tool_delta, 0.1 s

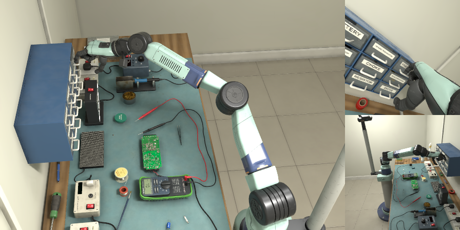R -306 1008 1232, -53 85 6, -84 -53 9, 46, tips 13 6 121, 15 89 122, 6 44 75, -10 40 66, -21 39 60. Camera 1372, 1 72 70, 100 -2 0

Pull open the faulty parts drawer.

R494474487500500500499t500501500i500498501m500500500r500500500l500500500
